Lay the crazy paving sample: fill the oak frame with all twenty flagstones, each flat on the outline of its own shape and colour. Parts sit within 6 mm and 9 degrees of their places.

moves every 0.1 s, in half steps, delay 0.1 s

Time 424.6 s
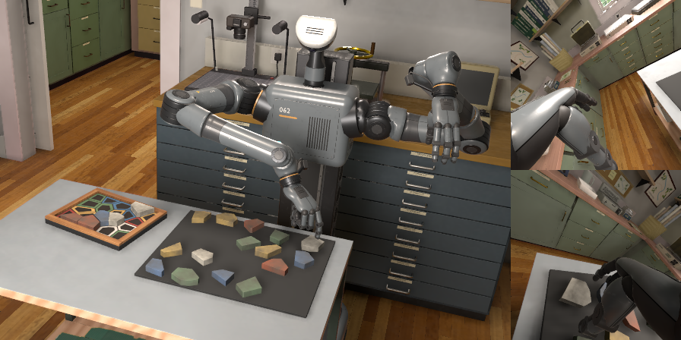C525 R551733638500600499560499420050t517501623i528591625m506544575r487540567e453659677 L626656615499600501503499600096t517513622i529394623m506393625r482393621e678670680

R516518499
R504518499
R500512500
R500506500
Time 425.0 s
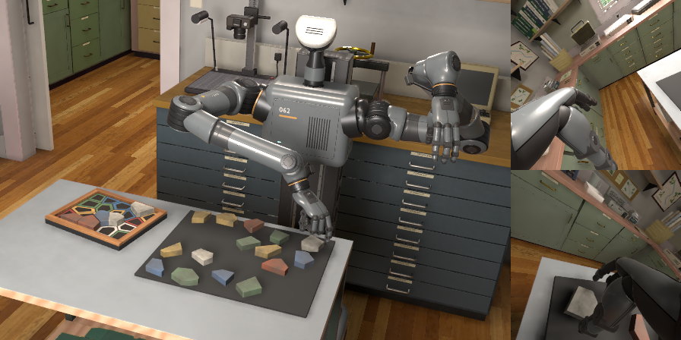C525 R558737637500600499565499424050t517501623i528591625m506544575r487540567e458662673 L626656615499600501503499600096t517513622i529394623m506393625r482393621e678670680

hold
hold
hold
R496506499t500505500i499496500
R496514499
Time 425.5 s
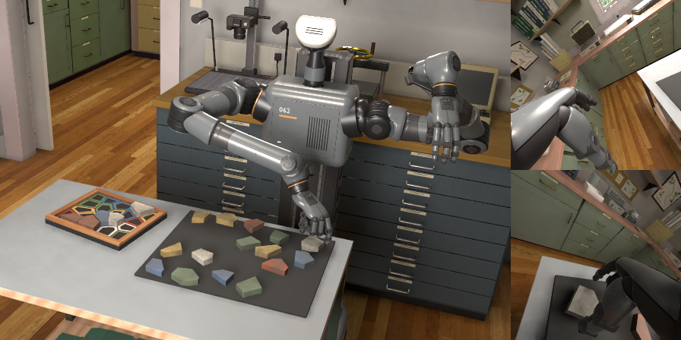C525 R558738637500600499565499424050t517501623i528591625m506544575r487540567e458662673 L626656615499600501503499600096t517513622i529394623m506393625r482393621e678670680

R496520499t500505500
R498522500t500501500i500500499
R500518500t501505500i500496500m500500498r500500499
R500512500t500501500i500499500m500501500r500500501
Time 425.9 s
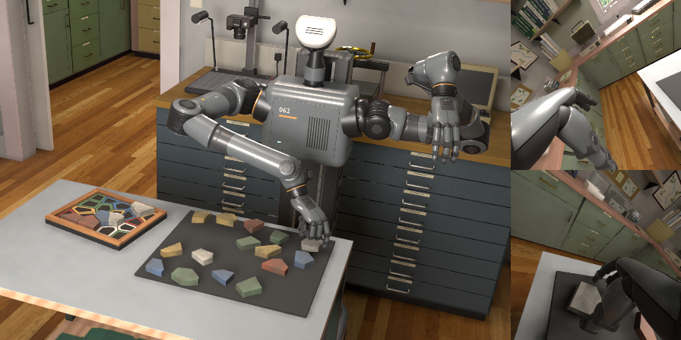C525 R557742637500600499565499424043t517506623i527587625m506544575r487540567e458665673 L626656615499600501503499600096t517513622i529394623m506393625r482393621e678670680

Rt500502500i500497500m500501500r500500501
Rt500499500i500500499m500500501
Ri500501500
Ri500501500
Rr500500499
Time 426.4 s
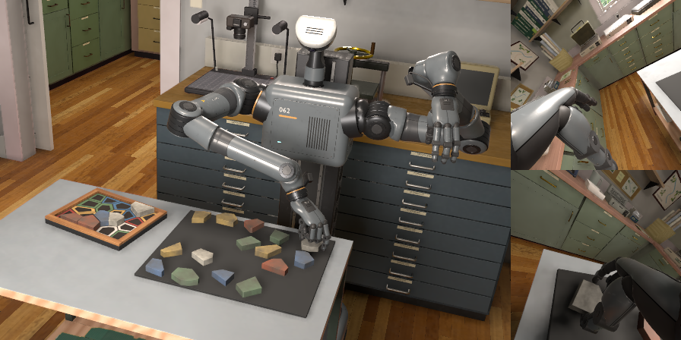C525 R557743637500600499565499424041t517507623i527585625m506544575r487540567e458666673 L626656615499600501503499600096t517513622i529394623m506393625r482393621e678670680

hold
Rt500504500i500494500
hold
Ri500495500
Rt500503500i500495500
Rt500503500i500495500
Rt500500501i500499500
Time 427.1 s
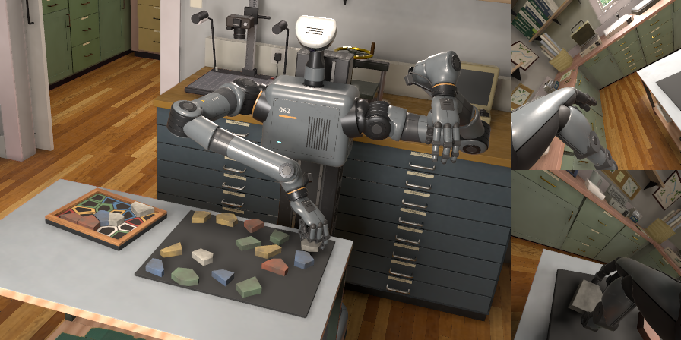C525 R557743637500600499565499424034t517511624i526579625m506544575r487540566e458666673 L626656615499600501503499600096t517513622i529394623m506393625r482393621e678670680

Rt500504500i500495500m500500498r500500499
Rt500507499i499493499m500500497r500500497
R500496500m500500497
R500486500t501509499i500492499m500500497r500500497
R500472500m500500497r500500497
R500462500m500500497r500500497
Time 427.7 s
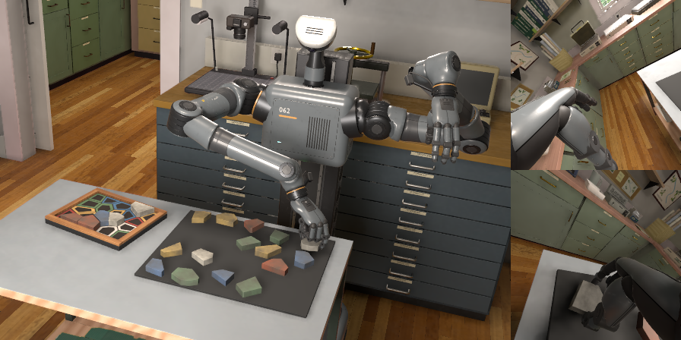C525 R557742637500600499565499424033t516511623i526578625m506544572r487540563e458665673 L626656615499600501503499600096t517513622i529394623m506393625r482393621e678670680

R500456502m500500497r500500497
R496458501500502500500
R482466501500510500500i499492499m500500497r500501497
R463480503500520498500
